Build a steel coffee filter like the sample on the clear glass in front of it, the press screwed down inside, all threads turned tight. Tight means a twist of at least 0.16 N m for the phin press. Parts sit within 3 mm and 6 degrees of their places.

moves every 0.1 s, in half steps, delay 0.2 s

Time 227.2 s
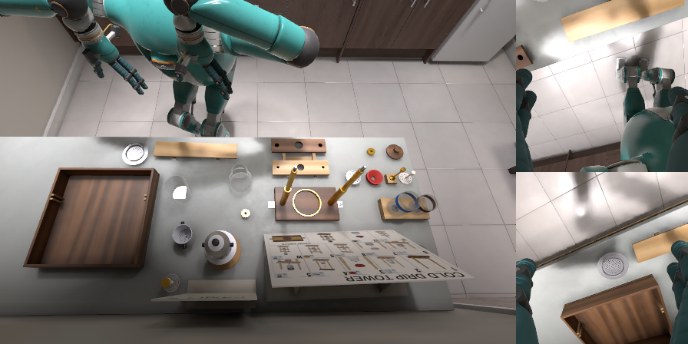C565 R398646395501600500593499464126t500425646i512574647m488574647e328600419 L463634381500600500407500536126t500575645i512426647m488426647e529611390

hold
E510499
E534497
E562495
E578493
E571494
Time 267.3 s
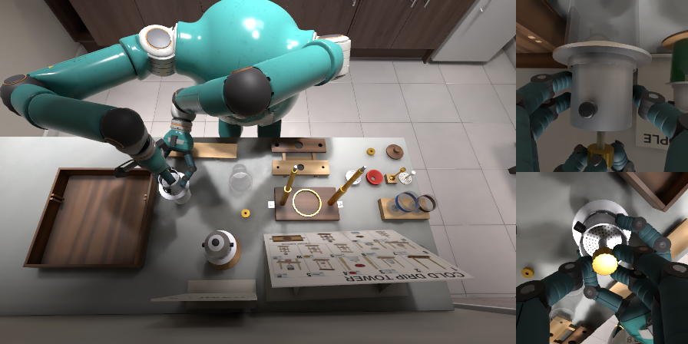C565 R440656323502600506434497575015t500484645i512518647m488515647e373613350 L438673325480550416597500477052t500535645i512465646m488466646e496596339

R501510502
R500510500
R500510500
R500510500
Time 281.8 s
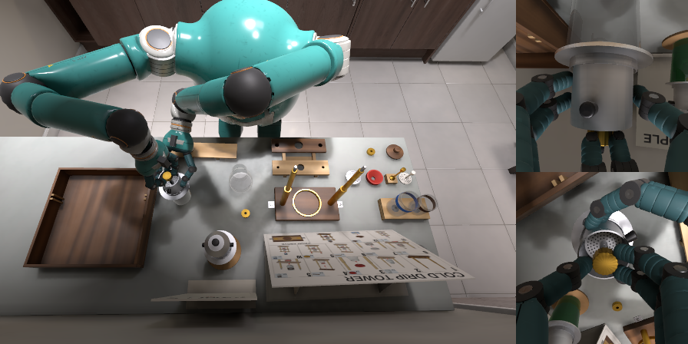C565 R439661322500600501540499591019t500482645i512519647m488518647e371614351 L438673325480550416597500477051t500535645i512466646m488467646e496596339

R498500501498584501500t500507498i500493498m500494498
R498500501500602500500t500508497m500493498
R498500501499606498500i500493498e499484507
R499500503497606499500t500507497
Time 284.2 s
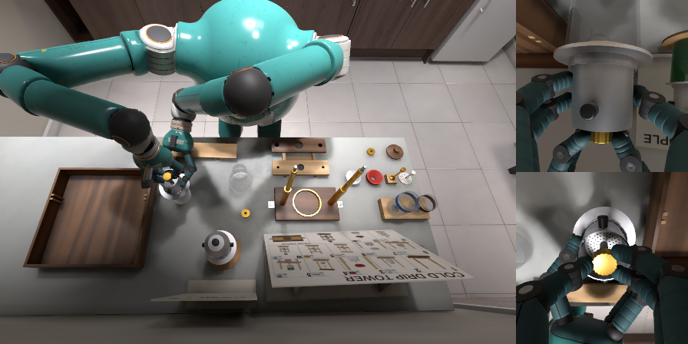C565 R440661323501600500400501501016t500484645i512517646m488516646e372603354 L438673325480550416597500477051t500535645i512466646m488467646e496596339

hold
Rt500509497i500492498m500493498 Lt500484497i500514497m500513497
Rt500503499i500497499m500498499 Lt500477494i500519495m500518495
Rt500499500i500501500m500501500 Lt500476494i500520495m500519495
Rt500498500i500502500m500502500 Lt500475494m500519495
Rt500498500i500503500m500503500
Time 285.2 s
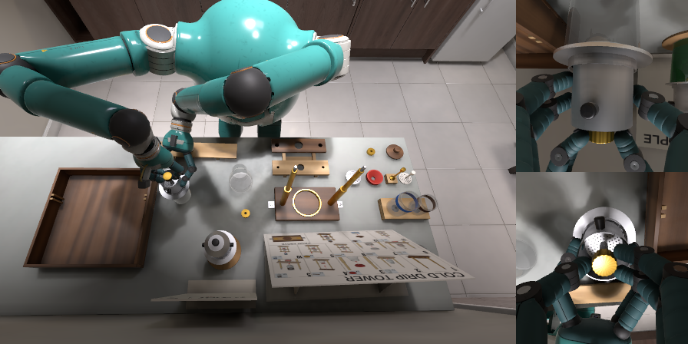C565 R440661323500600500400500504021t500481645i512519647m488519646e372603354 L438673325480550416597500477050t500535645i512467646m488467646e496596339

R501500502500456500500t500499500
R499500503500412500500t500498500e498504501
R499500503501392502500
R499500503501390502500m500501500
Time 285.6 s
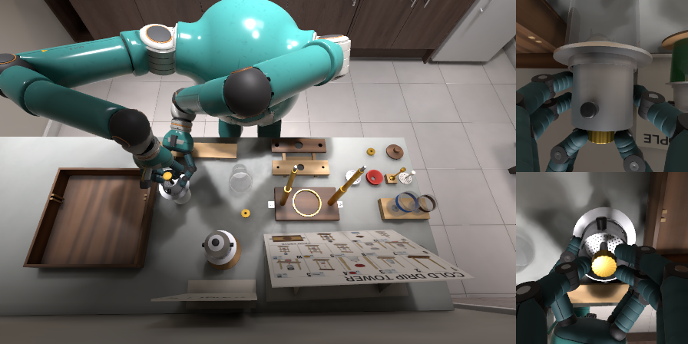C565 R440661323500600500400500491022t500481645i512520647m488520646e372604354 L438673325480550416597500477050t500535645i512467646m488467646e496596339

R501500502502390499500
R499500503502390499500e498506501
R498500501500388500500t500499500
R498500501501388502500
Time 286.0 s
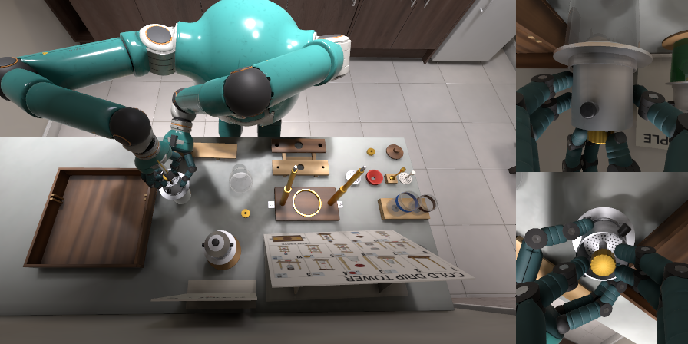C565 R440661323500600500438500422024t500479645i512520647m488520646e371606354 L438673325480550416597500477050t500535645i512467646m488467646e496596339

R498500501501390502500
R497498499500390500500e500506500
R497500499503390501500
R497500499503390501500
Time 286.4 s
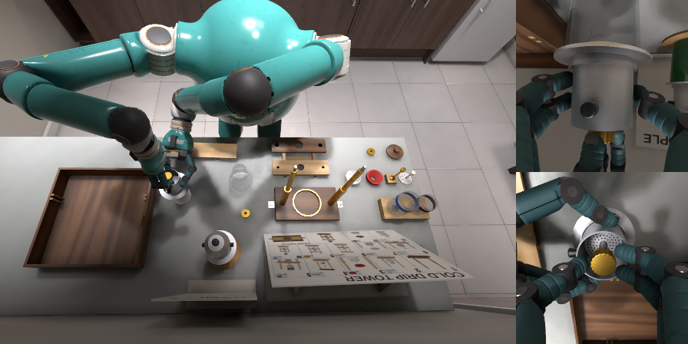C565 R440661323500600500506500400025t500478645i512520647m488521646e371607353 L438673325480550416597500477050t500535645i512467646m488467646e496596339

R497502499501388502500e498506501
R499498498500388500500
R499498498500390500500
R499500498501390502500
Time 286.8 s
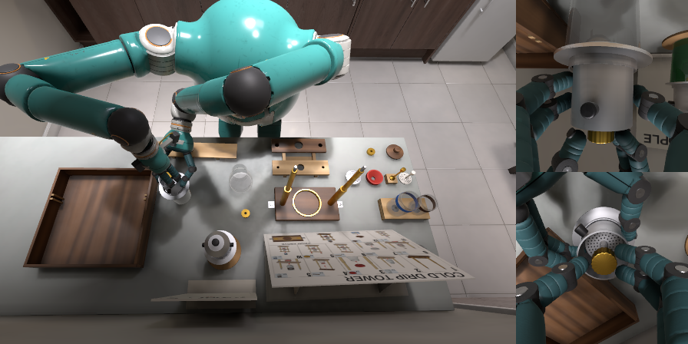C565 R439661323500600500583500445025t500478645i512520647m488521646e370609353 L438673325480550416597500477050t500535645i512467646m488467646e496596339

R499502498501388502500e501506497
R501500497503388501500
R501498497503390501500
R502500499501390502500
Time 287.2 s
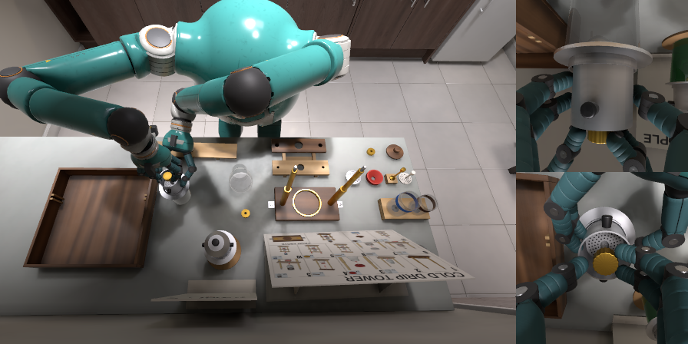C565 R439661323500600499597500524025t500478645i512520647m488521646e370611353 L438673325480550416597500477050t500535645i512467646m488467646e496596339

R502500499500390500500
R502500499503388501500e499504498
R502500499501388502500
R504500498501390502500
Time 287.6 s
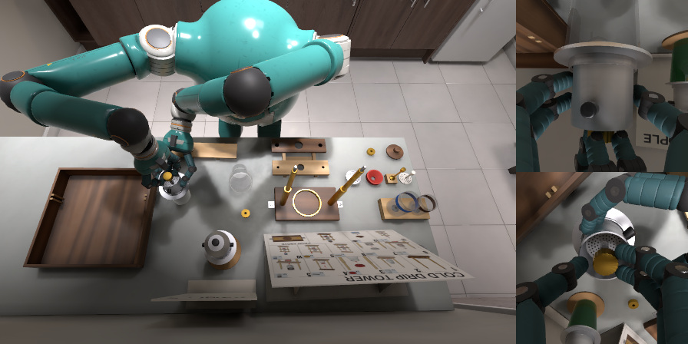C565 R439661323500600500548500588025t500478645i512520647m488521646e371613352 L438673325480550416597500477050t500535645i512467646m488467646e496596339

R502500499501390502500
R502498499500396500500t500503500i500495500m500496500
R503500501500434500500t500504500
Ri500494500m500495500
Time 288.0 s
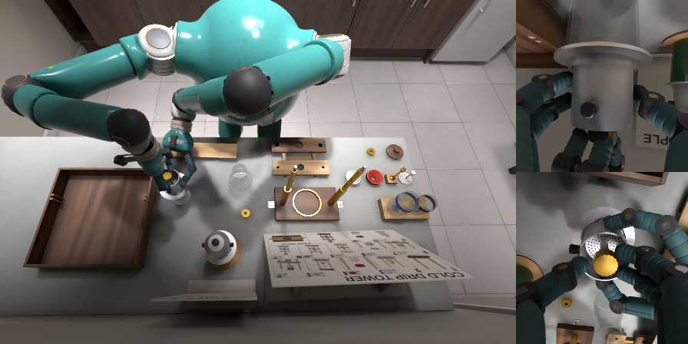C565 R439661322500600500468500595025t500478645i512520647m488521646e371615351 L438673325480550416597500477050t500535645i512467646m488467646e496596339

R500500500t500504501i500497500m500501500
Rt500504500i500500499
Rt500503499i500495498m500496499
Rt500510495i500488496m500488496
Rt500514493i500484494m500484494
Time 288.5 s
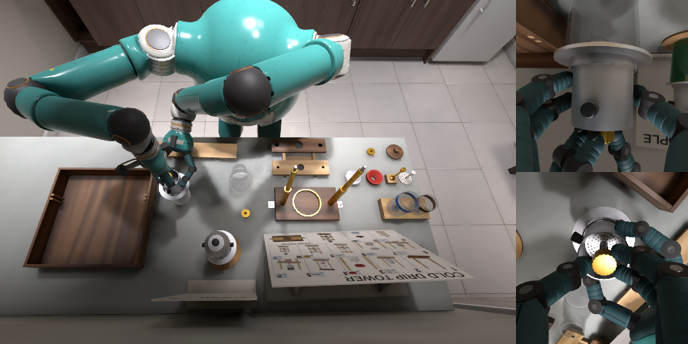C565 R440661322500600499442501582018t500482646i512516647m488519647e371616350 L438673325480550416597500477051t500535645i512467646m488467646e496596339

R500500500500506500500i500486495m500486495
R500500500500544500500t500515493
R497500499499584498500i500487495e498486505
R497500499499602498500m500486495
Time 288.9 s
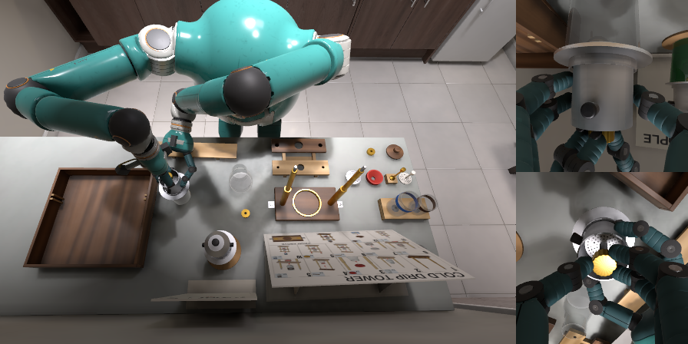C565 R440661322500600499447500585015t500484645i512514646m488517646e371616350 L438673325480550416597500477051t500535646i512467646m488467646e496596339

R498498501499606498500
R498500501497608499500
R498500501497608499500e500488504
R498500501499608498500
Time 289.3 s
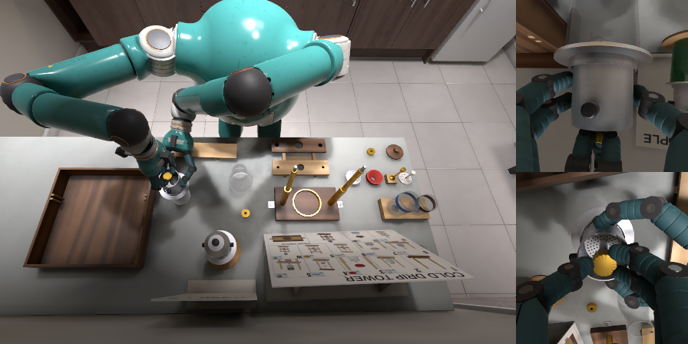C565 R439661322500600500510500600015t500484644i512514646m488517646e371614351 L438673325480550416597500477050t500535646i512467646m488467646e496596339

R498500501499606498500
R498500501500606500500t500518492i500485494m500484494e499488503
R501500502500608500500t500520491i500483494m500483494
R501500502497608499500t500521490i500482493m500482493
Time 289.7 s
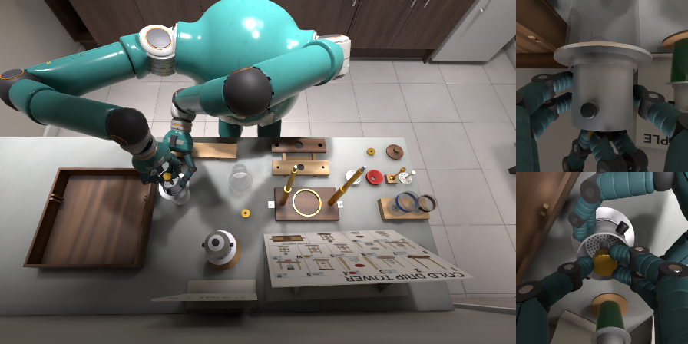C565 R439661323500600500584500554015t500484644i512514646m488517646e370612353 L438673325480550416597500477050t500535646i512467646m488467646e496596339

R501500502497606499500i500483493
R500500500497606499500t500519492i500485494m500484494e500490504
R500500500500608500500t500521490i500483493m500482493
R501500502500608500500
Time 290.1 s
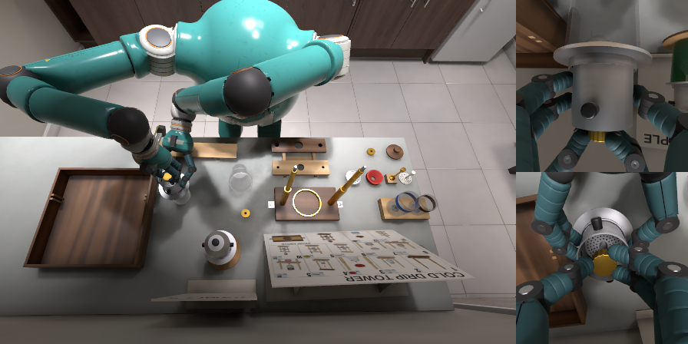C565 R439661323500600499598500478014t500484644i512514646m488516646e370610353 L438673325480550416597500477050t500535646i512467646m488467646e496596339

R501500502499608498500e504488503
R501500502497608499500
R501500502497606499500
R502500499500606500500
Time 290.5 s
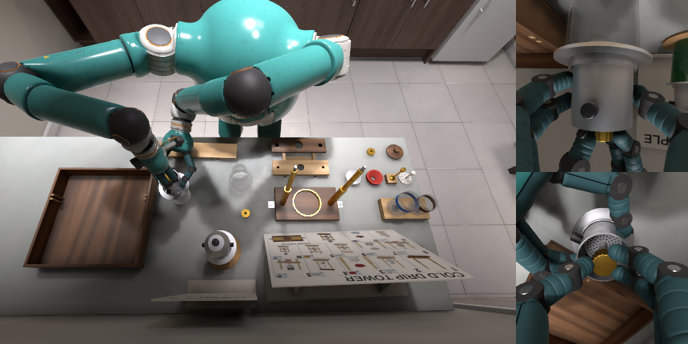C565 R439661323500600500552500414014t500484645i512514646m488516646e371608354 L438673325480550416597500477050t500535646i512467646m488467646e496596339

R502500499500602500500e503486501
R502500499500578500500
R500498500499554498500
R500498500499540498500t500516493i500488495m500487495
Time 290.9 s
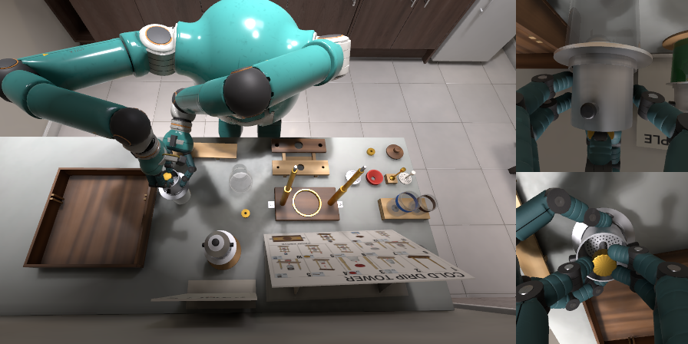C565 R440662323500600500479500402014t500484645i512514646m488516646e371606354 L438673325480550416597500477050t500535646i512467646m488467646e496596339

R500500500500536500500t500514494m500488496
R500500500500538500500
R500498500500538500500t500515494i500489496
R500498500500536500500
